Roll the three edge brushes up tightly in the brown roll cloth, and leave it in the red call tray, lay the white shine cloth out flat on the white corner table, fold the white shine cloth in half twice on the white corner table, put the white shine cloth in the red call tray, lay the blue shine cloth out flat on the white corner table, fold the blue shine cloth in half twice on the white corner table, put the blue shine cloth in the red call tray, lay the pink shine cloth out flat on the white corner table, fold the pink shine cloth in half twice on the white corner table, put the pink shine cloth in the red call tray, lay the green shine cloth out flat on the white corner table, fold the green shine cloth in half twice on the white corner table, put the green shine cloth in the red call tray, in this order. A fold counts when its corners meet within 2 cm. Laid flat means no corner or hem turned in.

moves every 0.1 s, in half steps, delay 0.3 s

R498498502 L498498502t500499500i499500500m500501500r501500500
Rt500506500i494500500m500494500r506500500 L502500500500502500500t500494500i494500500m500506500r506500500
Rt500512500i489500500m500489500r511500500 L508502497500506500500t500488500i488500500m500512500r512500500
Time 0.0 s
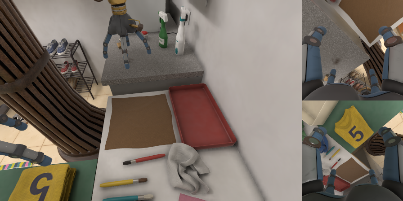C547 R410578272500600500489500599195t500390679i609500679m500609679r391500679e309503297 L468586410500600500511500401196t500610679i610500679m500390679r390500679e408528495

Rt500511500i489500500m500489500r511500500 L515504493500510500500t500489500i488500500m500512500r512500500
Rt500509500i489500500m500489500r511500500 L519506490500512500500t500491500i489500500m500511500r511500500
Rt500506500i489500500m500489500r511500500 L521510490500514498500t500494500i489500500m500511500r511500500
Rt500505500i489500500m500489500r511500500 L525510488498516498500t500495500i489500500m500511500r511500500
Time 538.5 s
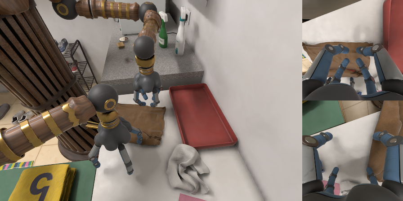C547 R464636304496599486582511556159t500411679i590500679m500589679r410500679e383555252 L494628367500600499582500557041t500530679i529500678m500470678r470500678e493558473

R498482504t500505500i495500500m500496500r505500500 L514496503500500498500
R497486510t500510500i491500500m500491500r510500500 L514498503
R495490516t500510500i488500500m500488500r512500500 L512500503
R490492527502500500500t500508500i488500500m500488500r512500500 L512500503
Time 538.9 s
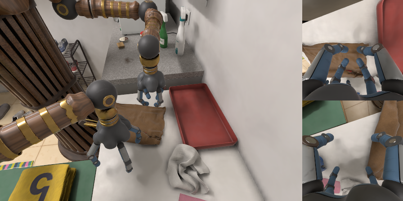C547 R464633304497599486582511557152t500413679i585500679m500585679r414500679e383553252 L499628368500600500582500557044t500532679i532500679m500468679r469500679e493557472

R487492539t500505500i488500500m500488500r512500500 L512502503
R486494545502500498500t500505500i488500500m500488500r512500500e519500509 L512502501
R486494549504500498500t500505500i488500500m500488500r512500500 L512504501
R486496549t500509500i488500500m500488500r512500500 L512504501
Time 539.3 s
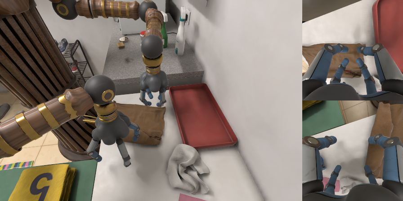C547 R462631309497599486582510557129t500425679i572500679m500573679r427500679e385553253 L502628368500600500582500557044t500532679i532500679m500468679r469500679e493557472

R486498547502500500500t500512500i488500500m500488500r512500500 L512504501
R486498545502500498500t500512500i488500500m500488500r512500500 L512504501
R487498543504500498500t500512500i488500500m500488500r512500500 L512506501
R487498543504500500500t500513500i488500500m500488500r512500500 L510506501
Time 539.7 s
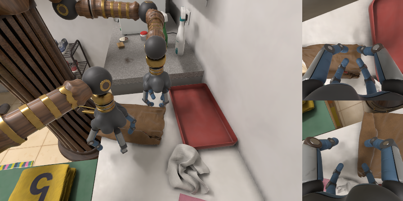C547 R460630319498599488582509557106t500433679i558500679m500559679r442500679e388554254 L505629367500600500582500557044t500532679i532500679m500468679r469500679e493558471

R488500545t500513500i488500500m500488500r513500500 L510504501
R488500547502500500500t500513500i487500500m500487500r513500500e527504514 L508504501
R488500549504500500500t500513500i493500500m500489500r506500500 L508504501
R488500551t500513500i494500500m500494500r506500500 L506504502
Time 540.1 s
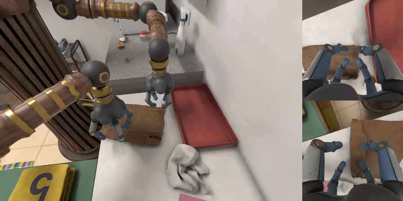C547 R457630328499600490582507557076t500449679i544500679m500544679r456500679e392556256 L508631367500600500582500557044t500532679i532500679m500468679r469500679e493558471

R488502551502500500500t500503499i495500498m500495498r506500498 L506504502
R486502551504500500500t500508496i484500494m500486494r516500494 L504504502
R486502551t500503499i497500499m500497499r503500499 L502502502
R488502549502500500500t500509498i492500497m500492497r507500497 L502500500
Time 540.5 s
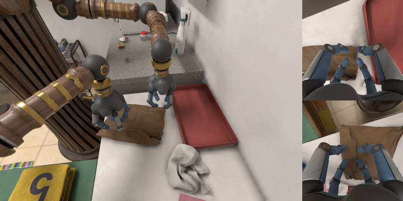C547 R454631339499600492582505557048t500465679i534500679m500533679r466500679e397558259 L510632367500600500582500557044t500532679i532500679m500468679r469500679e493559470

R488502551502498500500t500511496i489500494m500488494r511500494e530508518
R488502551504500500500t500497501i504500502m500504502r496500502e528510520
R488502549504500500500t500494503i510500504m500510504r491500504e526510518
R488502547i512500506
